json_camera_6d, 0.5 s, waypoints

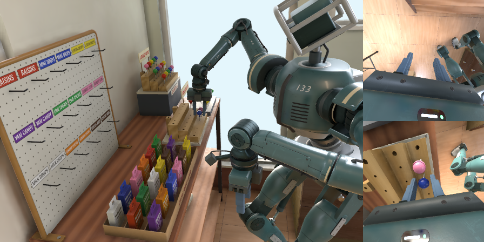R 88 -40 1439, 3 89 45, 97 8 -22, 34. L 169 218 803, 9 89 44, 42 -43 80, 53. Base. Camera 686, -9 -89 -44
{"right": {"position": [0.088, -0.040, 1.439], "rotation": [0.231, -0.444, 0.866, 0.972, 0.075, -0.221], "gripper": 0.034}, "left": {"position": [0.169, 0.218, 0.803], "rotation": [-0.902, -0.114, 0.417, 0.423, -0.433, 0.796], "gripper": 0.053}, "base": [0.000, 0.000, 0.000]}

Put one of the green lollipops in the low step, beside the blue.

{"right": {"position": [0.085, -0.073, 1.430], "rotation": [0.231, -0.443, 0.866, 0.972, 0.075, -0.221], "gripper": 0.033}, "left": {"position": [0.169, 0.218, 0.803], "rotation": [-0.902, -0.114, 0.417, 0.423, -0.433, 0.796], "gripper": 0.053}, "base": [0.000, 0.000, 0.000]}
